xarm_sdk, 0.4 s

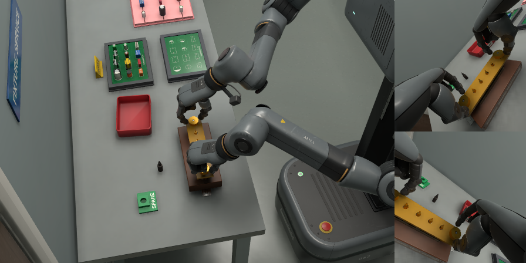R 579 -51 86, 4 -2 -100, 98 -20 4, 16, tips 13 23 123, 25 66 125, 6 45 64, -14 42 57. L 596 114 85, 3 -2 -100, -89 46 -4, 16, tips 16 -24 124, 25 -68 125, 6 -45 64, -13 -42 57. Camera 786 832 1265, -14 -57 -81, -96 28 -3
right.set_servo_cartesian([578.8, -50.9, 85.7, 177.5, 0.4, 78.2])
right.set_gripper_position(144)
right.move_thumb(12.7, 22.7, 123.1)
right.move_index(25.2, 65.9, 124.7)
right.move_middle(5.6, 45.1, 64.0)
right.move_ring(-13.5, 42.4, 56.7)
left.set_servo_cartesian([595.9, 113.7, 85.2, -177.9, -0.2, -117.4])
left.set_gripper_position(144)
left.move_thumb(16.2, -23.8, 123.6)
left.move_index(25.4, -68.2, 124.9)
left.move_middle(5.6, -44.9, 64.1)
left.move_ring(-13.4, -41.7, 57.2)

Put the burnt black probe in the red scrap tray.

right.set_servo_cartesian([610.1, -29.6, 110.4, 177.5, 0.3, 81.9])
right.set_gripper_position(229)
right.move_thumb(16.7, 16.6, 123.2)
right.move_index(26.1, 74.6, 124.7)
right.move_middle(5.6, 43.8, 74.4)
right.move_ring(-13.3, 40.2, 65.7)
left.set_servo_cartesian([588.9, 128.6, 135.4, -177.9, -0.1, -117.3])
left.set_gripper_position(281)
left.move_thumb(17.4, -13.4, 123.2)
left.move_index(26.4, -79.2, 124.9)
left.move_middle(5.6, -43.6, 74.5)
left.move_ring(-13.2, -40.5, 66.4)
